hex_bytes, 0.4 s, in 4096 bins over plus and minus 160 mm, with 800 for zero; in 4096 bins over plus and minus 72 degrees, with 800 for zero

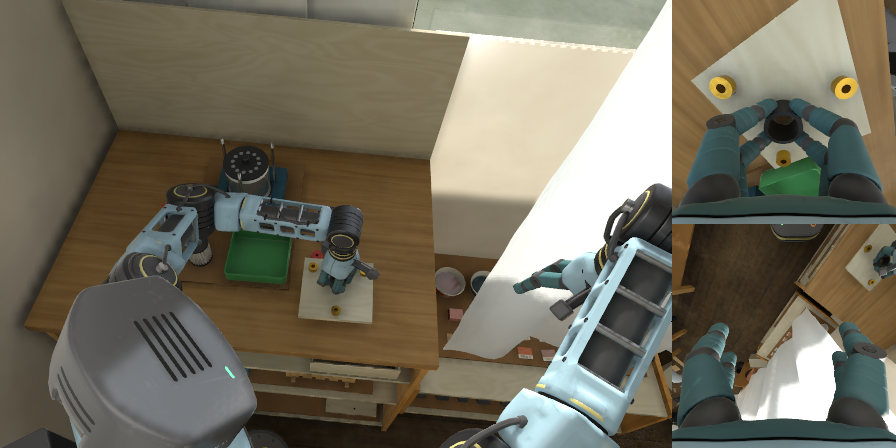R 342 577 252, 0 100 0, -51 0 86, 112, tips 19 -66 131, 19 66 131, -19 66 131, -19 -66 131. L 59 980 513, 0 100 0, -56 -1 -83, 12, tips 19 13 130, 19 -15 130, -19 -16 130, -19 15 130. Base. Camera 1052, 4 82 57, 100 -5 0

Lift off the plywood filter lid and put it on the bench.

8008008008008008000008008008008008008008008008008008008007FF7FB960800800800FF9800800800800800800800800800800800800800800800
